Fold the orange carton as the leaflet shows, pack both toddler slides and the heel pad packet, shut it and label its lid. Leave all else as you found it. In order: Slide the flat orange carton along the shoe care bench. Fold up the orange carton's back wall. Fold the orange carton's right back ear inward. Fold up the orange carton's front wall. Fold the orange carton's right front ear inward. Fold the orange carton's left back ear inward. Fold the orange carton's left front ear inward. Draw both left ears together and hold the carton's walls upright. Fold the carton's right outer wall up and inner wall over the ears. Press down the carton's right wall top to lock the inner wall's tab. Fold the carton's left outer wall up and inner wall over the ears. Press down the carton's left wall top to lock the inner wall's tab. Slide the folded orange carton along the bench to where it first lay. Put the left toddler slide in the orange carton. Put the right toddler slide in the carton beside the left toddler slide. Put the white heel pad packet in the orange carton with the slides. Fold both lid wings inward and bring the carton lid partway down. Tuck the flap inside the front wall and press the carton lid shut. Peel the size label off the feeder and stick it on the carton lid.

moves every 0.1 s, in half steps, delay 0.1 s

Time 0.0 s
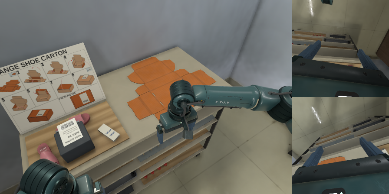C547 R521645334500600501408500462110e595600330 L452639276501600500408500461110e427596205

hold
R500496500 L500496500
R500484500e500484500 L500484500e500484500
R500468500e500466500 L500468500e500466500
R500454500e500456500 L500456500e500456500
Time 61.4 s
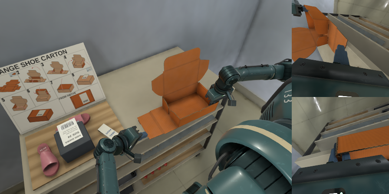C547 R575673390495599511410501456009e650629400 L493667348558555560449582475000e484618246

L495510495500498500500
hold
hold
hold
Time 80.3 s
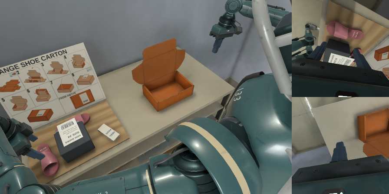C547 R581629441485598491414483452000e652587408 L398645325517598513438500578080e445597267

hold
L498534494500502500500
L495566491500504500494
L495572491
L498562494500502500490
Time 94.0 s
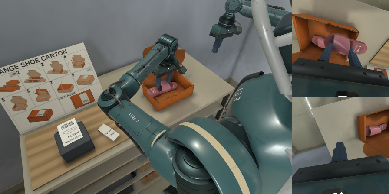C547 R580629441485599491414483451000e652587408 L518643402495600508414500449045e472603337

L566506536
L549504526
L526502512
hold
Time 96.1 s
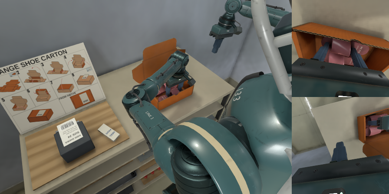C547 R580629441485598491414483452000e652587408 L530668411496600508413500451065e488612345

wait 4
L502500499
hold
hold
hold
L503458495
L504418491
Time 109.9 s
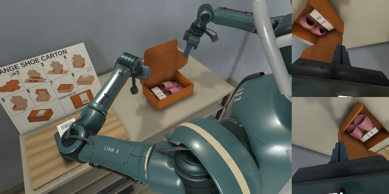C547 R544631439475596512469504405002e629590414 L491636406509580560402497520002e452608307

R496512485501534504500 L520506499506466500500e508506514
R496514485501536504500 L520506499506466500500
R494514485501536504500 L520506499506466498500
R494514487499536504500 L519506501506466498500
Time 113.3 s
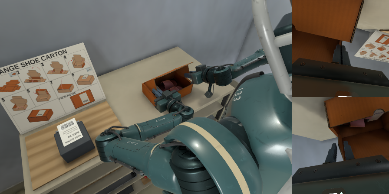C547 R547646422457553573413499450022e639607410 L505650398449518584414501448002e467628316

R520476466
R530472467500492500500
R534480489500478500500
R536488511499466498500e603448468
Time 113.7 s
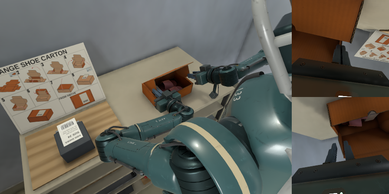C547 R551642417454553571416499446022e648603408 L505650398449518584414501448002e467628316

R541488522499456496500
R535482524499452488508
R524472520501454479500
R509462518502458470500
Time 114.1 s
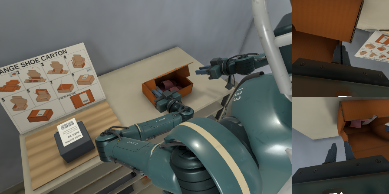C547 R560638421438558553438504422030e668591398 L505650398449518584414501448002e467628316

R502458516503462466500
R499460513504462462500
R497460511504462460500
R492462508504464460500
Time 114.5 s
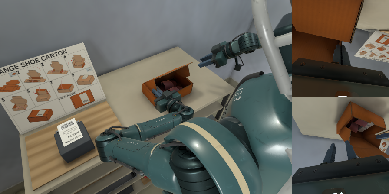C547 R560630425440570539462518409030e667584399 L505650398449518584414501448002e467628316

R485464504502464462500
R479466499502462462500
R475466499504462462500e430452531
R470470498504464462540e421452530 Le499494504
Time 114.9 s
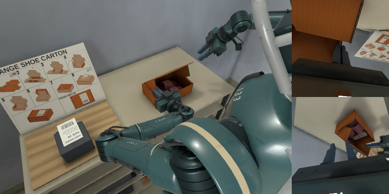C547 R557622426455585526495527404030e657577405 L505650398449518584414501448002e467628316

R465472499504464462500
R448482498504464462500
R425498498505466464500
R412512495504470470500
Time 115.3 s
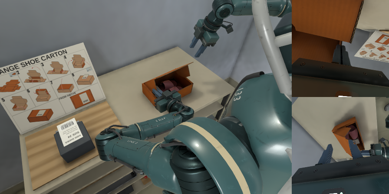C547 R548616425475595519530526408053e637567411 L505650398449518584414501448002e467627316

R411522487502478479500
R433526483501488487500e414496496
R462526483
R491528482
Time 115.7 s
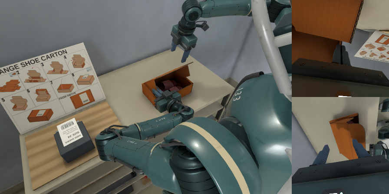C547 R530621422490598517550520416070e610565412 L505650398449518584414501448002e467627316

R508540475
R512552476505500503500
R513560478507500504500
R508562490510500508497
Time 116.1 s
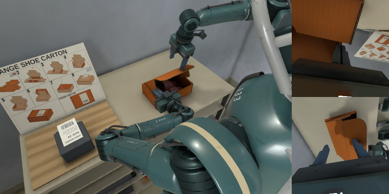C547 R531628418489598519549522416070e611567412 L505650398449517584414501448002e467628316

R500558500513500509500
R496550509515500508486
R495536514517502510500
R494520516519502509482
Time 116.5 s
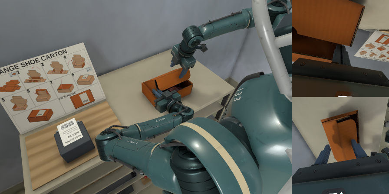C547 R531638417483595527548532418058e612572413 L505650398449518584415501448002e467628316

R494512516520500511500e502496499
R493506514517500510480e502496499
hold
R501506502
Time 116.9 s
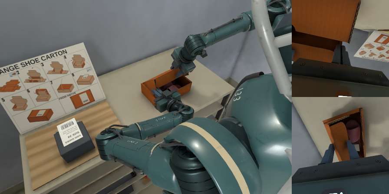C547 R529640420476588541545547424029e613572413 L504650398448519583415500447002e467628317

hold
L502498499504502499510
hold
L502500499
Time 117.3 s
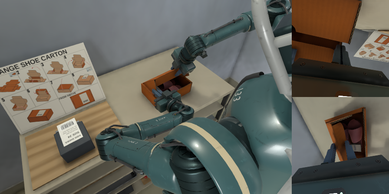C547 R529641420476588541545547424028e613572413 L505650399449518584415501448011e467628317

hold
L508498485
L522494459
L522492452499504502504
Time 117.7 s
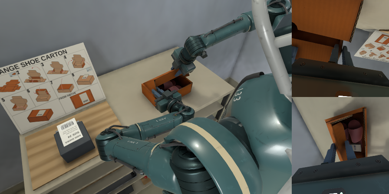C547 R529641420476588541545547424027e613572413 L506649397449518584415501448012e467628316

L511494466496510507500e484490488
L497496480490518515500e467470484
L484498488485526523500e453458471
L477500490482532526500e444444461
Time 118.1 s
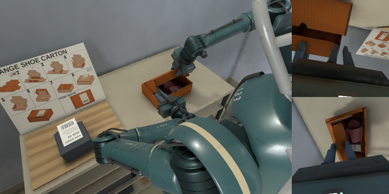C547 R529641420476588541545547424027e613572414 L508648389457519588410491458016e461624311

L477500490480534526500e445438457
L483500490484526519500e461452465
Le483478484
L498500501
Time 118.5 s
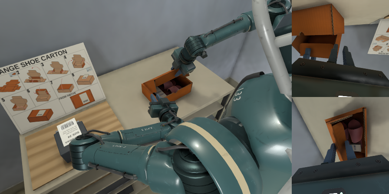C547 R529641420476588541545547424028e613572414 L504648386473524593406473479016e453614304

L501500502500500500500
hold
R502510499505500505500 L478500494500500500524
R507522494518500512500 L438500479499498502500
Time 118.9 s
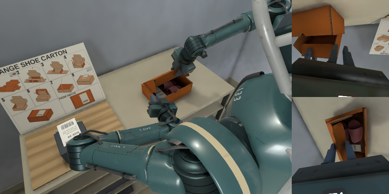C547 R529641420475587542544549425027e613573414 L502648386473525593406473480020e452613302

R511532489527502515500 L411500468493494504500e466458426
R511534489529502517500 L403500470487486506500e471452438
R509534489525500516500 L407500480479476508500e482460465
R509534489520498513500 L418500489470468510500
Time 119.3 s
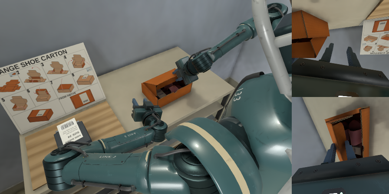C547 R531647417465573559537569437028e613578414 L482648379462532587410467473040e446604289

R509528489505498505503 L428498495466466513500
R509522489485498492500 L432498496464464514500
R509514489474498482512 L434500493466464513500
R509508489470498481500 L434500495466464513500e505482542
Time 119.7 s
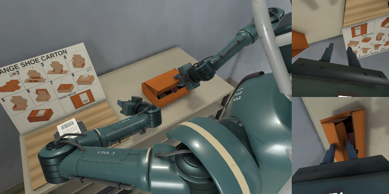C547 R533652415467577554541564434041e613580415 L466648378438547563423450462040e446600295

R508506490468500482507 L432500496466464513500e508482545
R509506487468500482500 L432498496464464514500e510486543
R507504486471500485509 L434498495466464511500e514490544
R507506486475500486500 L434498495466464513500
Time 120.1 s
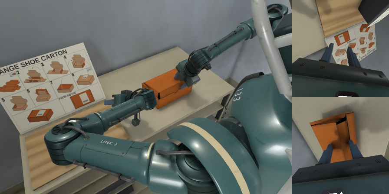C547 R535652412478591535548541422057e614577414 L451647376420552530439432458040e448597304

R506512490478500487509 L434500495466466513500
R504524491478500487500 L434500495466466513500
R502532493480500487500 L436500493466464513500
R503536495482500488500e484518500 L437504488466464513500
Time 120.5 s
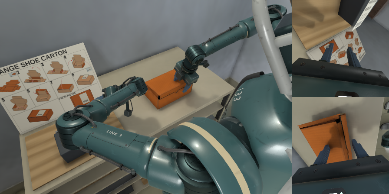C547 R536656410486597522551526418066e613578414 L439647375412548499455418463040e451597312

R501530498488500493500e487510499 L437510482466466513500
Re494506500 L441514474466466513500
R500496500 L445520472466466513500
R501468502498500499500 L448522470466468513500
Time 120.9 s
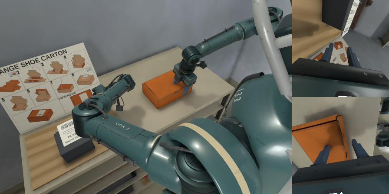C547 R536659410491598515552518416066e611580414 L424650370414533460474406479040e459601324

R492448510498500499460 L462514475475476509500
R483450521495500497460
R471462537492500494460 L495502497499498502500
R458466553490500492460
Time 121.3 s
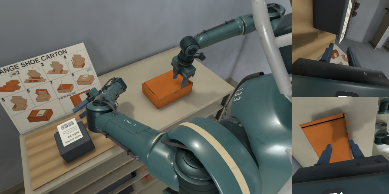C547 R533650413492599512552514416048e610577414 L419651367418524448479403487040e463605328

R454466558488500493460e450498491
R454464560488500493465e442498487 L500500500
R460468552490500494500e442500485
R468476542493500496500e448504485
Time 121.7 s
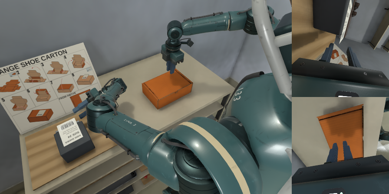C547 R523641426499600502553502415008e596576411 L419652366418524448480403487040e463605328

R479484529495500497500e461502488
R491494513
hold
hold
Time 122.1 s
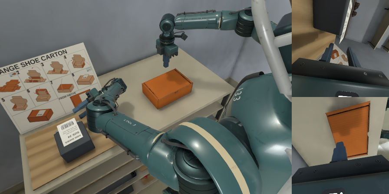C547 R520639430500600499553499415000e591577409 L419652366418524448480403487040e463605328

R501500502 L485502483500500500490
L468504465
L462506460
L466506466502500501494e477490469
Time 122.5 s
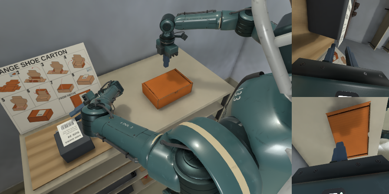C547 R520639430500600499553499415000e591577409 L414652361418524448480403487030e460605324

L481490476516500512500e478486473
L497472488530498525497e482488478
L504476493536496532500e489492484
L504488493536494532497e497488497
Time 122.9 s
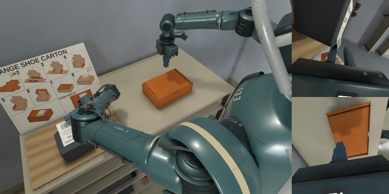C547 R520640430500600500553499415000e591577409 L411649357416521450493404472021e456602318

L506494492537492531500e502482506
L507494494539492529500e502482514
L505494495542488524500e501482512
L504496493543482520497e503486510
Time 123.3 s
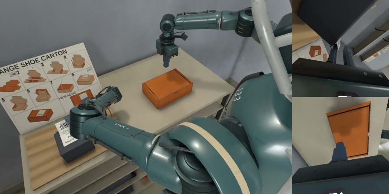C547 R520640430500600499553499415000e591577409 L413648355415515450517417447018e455599319

L504498493544480517500e504484505
L504498493543480513500
L505498495544480511500e494492493
L504500493545478506500
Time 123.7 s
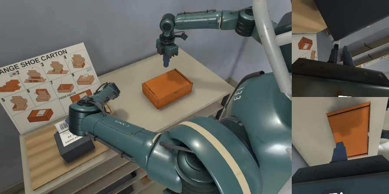C547 R520640430500600500553499415000e591577409 L414647353421524443537445425015e455596319

L503498495545478498500
L502500493543478490500e484480478
L503502495540480487500e484472478
L501500498538482488500
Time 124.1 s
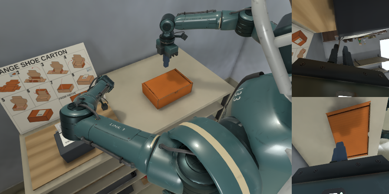C547 R520639430500600500553499415000e591577409 L414647352433546442549469418015e452592315

L501500496531486485500
L499500498526490482500
L499502498529492478500
L500502500532494475485
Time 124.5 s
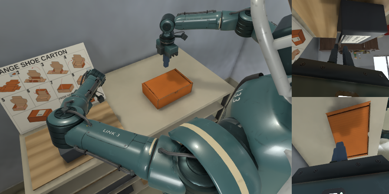C547 R520639430500600499553499415000e591577409 L415647352443564449553481417015e449590309

L500502500521496484500
L500500500507498494500
hold
hold
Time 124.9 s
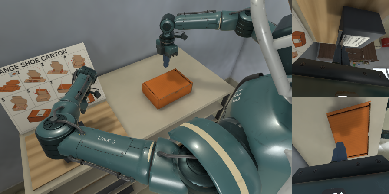C547 R520640430500600499553499415000e591577409 L415647352452576457553486417000e447589302

hold
hold
hold
Re500498500 L507460488495500497500e497476490
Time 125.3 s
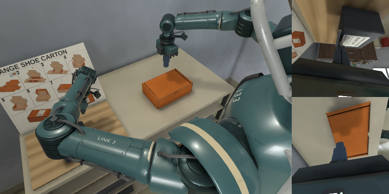C547 R520639430500600499553499415000e591577409 L415647352452576456553486417000e447589302

L517424477490502494500e496454485
L523430479486510495500e497454488
L523456492484522496500e500458494
L524478506481534499500e504458501
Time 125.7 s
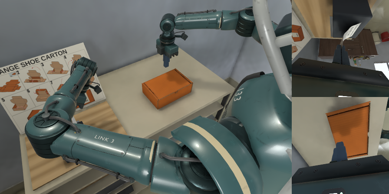C547 R520639430500600500553499415000e591576409 L419634348450573454545477414000e446580300

L530488512480544501500e507462511
L533492514477548500500e506472507
L531492514477548500500e503484503
L531494514480548501500e502488499
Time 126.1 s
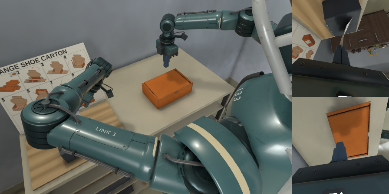C547 R520639430500600499553499415000e591576409 L426632351435566463514462409000e447574301

L532494512480548501500e501488498
L532492512480548501500e501488496
L531492514480548501500e501486496
L531494514479548499500e504486499
